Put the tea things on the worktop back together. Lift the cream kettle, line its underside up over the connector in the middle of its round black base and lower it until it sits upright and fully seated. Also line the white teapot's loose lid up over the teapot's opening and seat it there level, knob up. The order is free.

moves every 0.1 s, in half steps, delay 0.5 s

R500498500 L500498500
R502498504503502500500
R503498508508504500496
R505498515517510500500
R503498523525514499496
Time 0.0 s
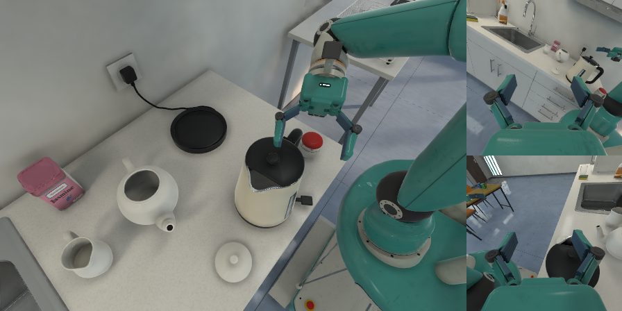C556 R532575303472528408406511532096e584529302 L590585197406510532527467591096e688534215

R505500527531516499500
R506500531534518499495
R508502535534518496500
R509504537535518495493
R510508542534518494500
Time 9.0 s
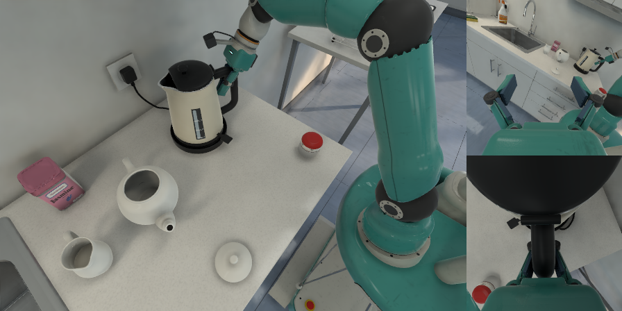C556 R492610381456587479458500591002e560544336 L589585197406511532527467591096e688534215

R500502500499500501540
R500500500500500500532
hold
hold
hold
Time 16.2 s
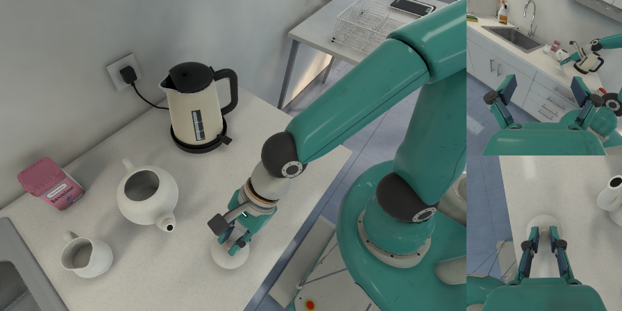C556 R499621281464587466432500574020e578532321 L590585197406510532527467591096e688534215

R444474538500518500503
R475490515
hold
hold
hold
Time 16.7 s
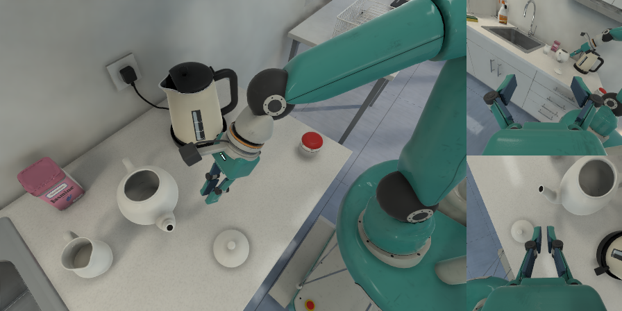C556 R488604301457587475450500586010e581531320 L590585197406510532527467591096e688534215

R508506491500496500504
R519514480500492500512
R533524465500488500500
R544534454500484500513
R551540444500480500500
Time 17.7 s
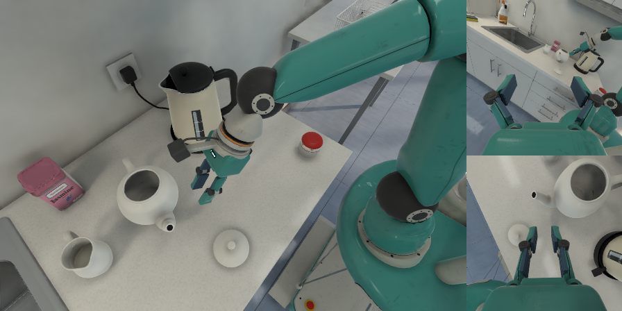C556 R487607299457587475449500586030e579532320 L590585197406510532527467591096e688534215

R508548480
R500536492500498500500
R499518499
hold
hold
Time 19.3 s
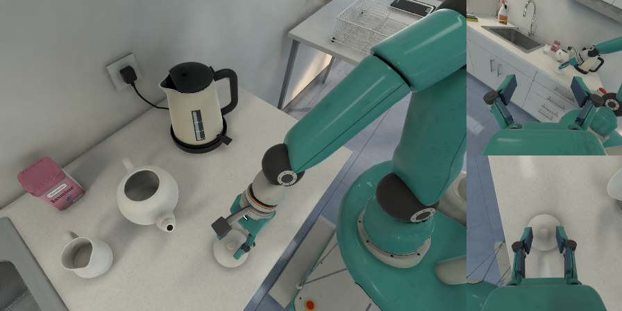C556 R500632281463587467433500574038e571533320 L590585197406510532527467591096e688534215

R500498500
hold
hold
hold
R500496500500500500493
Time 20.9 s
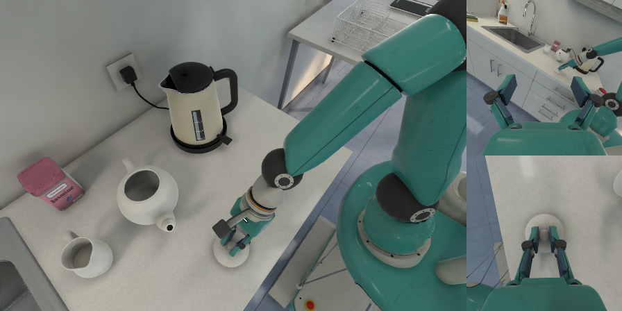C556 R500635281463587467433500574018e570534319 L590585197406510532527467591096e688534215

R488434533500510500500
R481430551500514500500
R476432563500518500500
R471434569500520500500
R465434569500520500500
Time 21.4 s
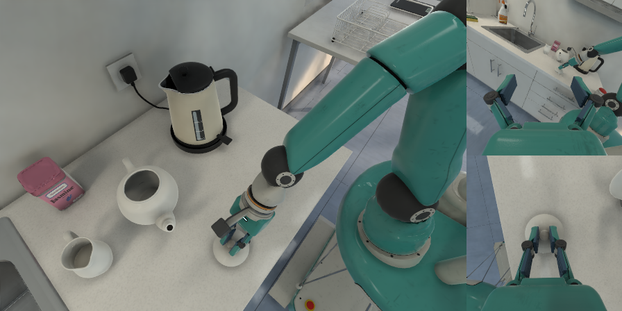C556 R500632281463587467433500574018e572533320 L590585197406510532527467591096e688534215

R455438565500520500500
R443444559500522500500
R430454550500522500500
R419462542501522501500
R416470530501520501500
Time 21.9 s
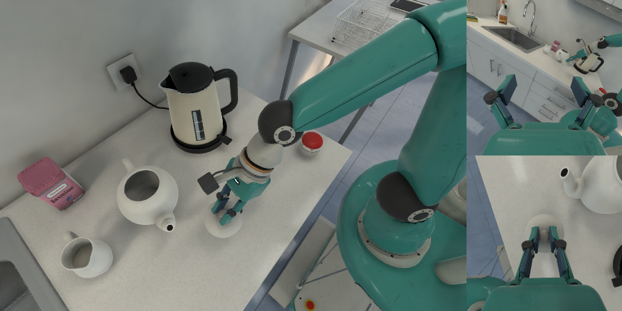C556 R495614294459587472443500582018e582531321 L590585197406510532527467591096e688534215

R420476523501518501500
R437482517501514501500
R456488511501510501500
R479492505
hold
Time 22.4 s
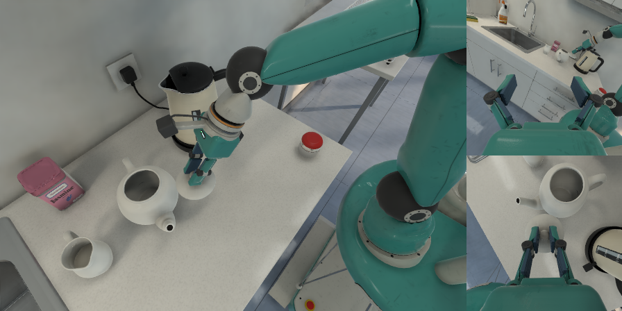C556 R478601309455587480460501592018e574533320 L590585197406510532527467591096e688534215

R500496500499500501500
hold
hold
R487500496
R470504491
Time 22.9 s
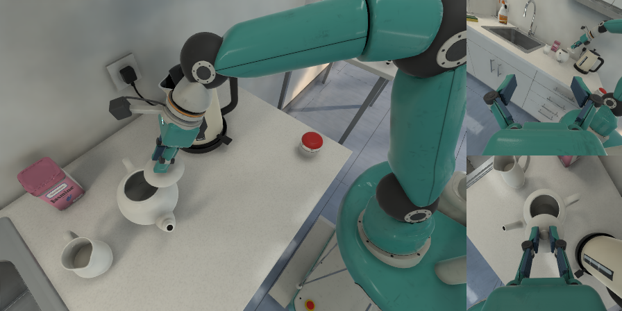C556 R464597313453587486470500596018e562536320 L590585197406510532527467591096e688534215

R452510487
R443514484
R452518487
R463522490
R480522495
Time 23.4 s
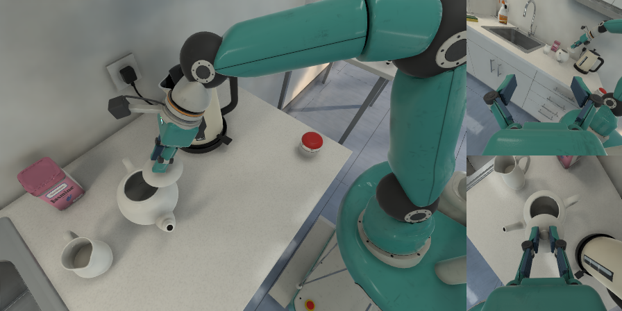C556 R463597312452587485470500596018e562537320 L590585197406510532527467591096e688534215

R493522499
R500520500
R501518501
R501512501
R501504501500500500521
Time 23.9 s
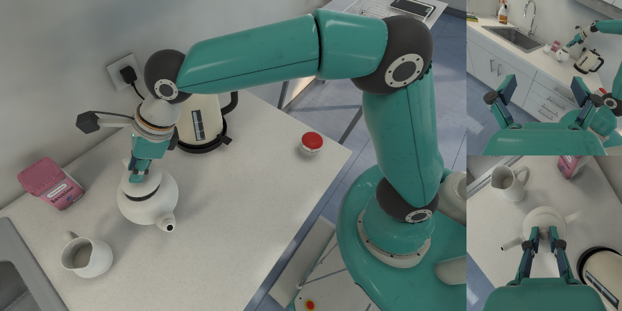C556 R450602309453587485470500596018e549543318 L590585197406510532527467591096e688534215

hold
hold
R500498500
hold
hold
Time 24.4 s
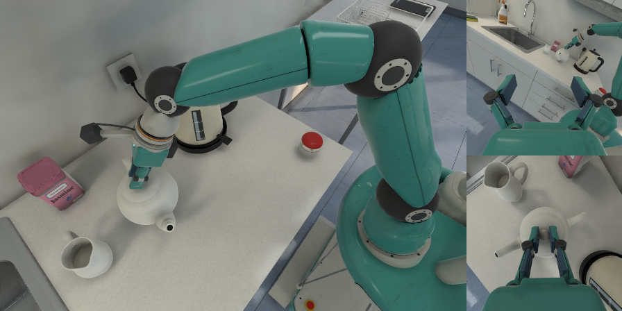C556 R449608308452587485470500596018e548544318 L590585197406510532527467591096e688534215

hold
hold
R510486504
R521472507500500500507
R537458510
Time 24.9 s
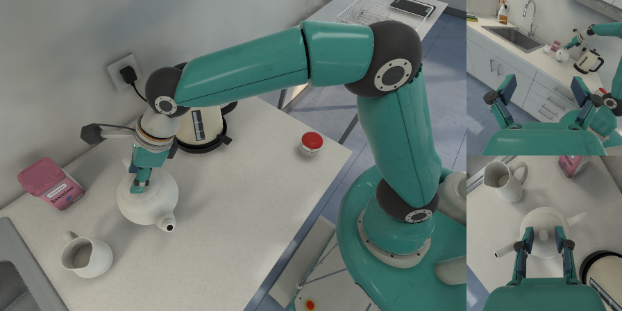C556 R449608308453587485470500596039e548544318 L590585197406510532527467591096e688534215

R551452513500500500517
R567454514
R580460512501500499517
R581466511
R577470509499500499508
R560478507
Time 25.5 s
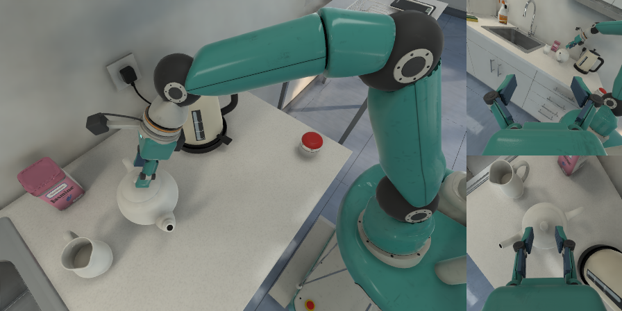C556 R455602310452587485470500596044e552541319 L590585197406510532527467591096e688534215

R541484506
R520492502
hold
R500498500
hold
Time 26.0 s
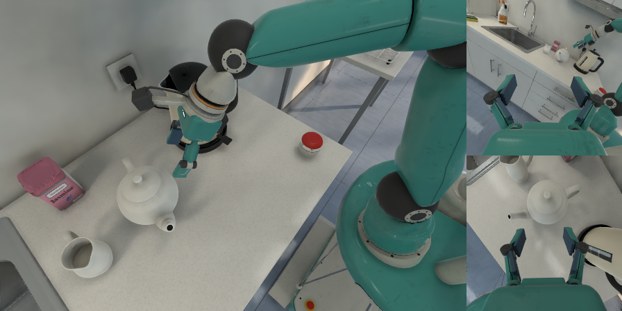C556 R475593313452587485471500596070e572533320 L590585197406510532527467591096e688534215

hold
hold
hold
hold
hold
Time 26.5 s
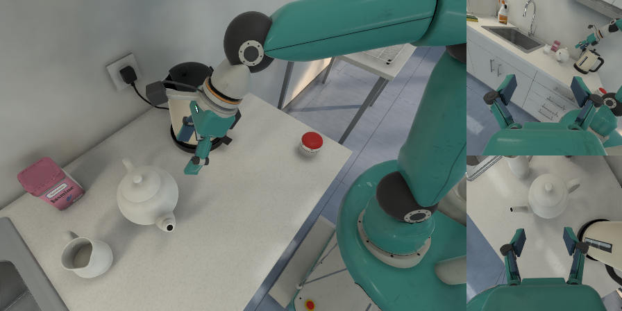C556 R478591314453587485471500596070e577532320 L590585197406510532527467591096e688534215

hold
hold
hold
hold
hold
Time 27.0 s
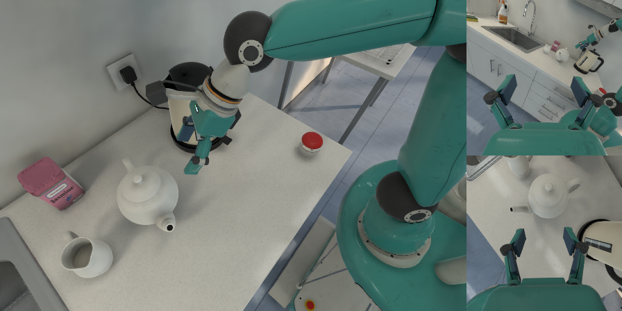C556 R478591314453587485471500596070e577532320 L590585197406510532527467591096e688534215

done
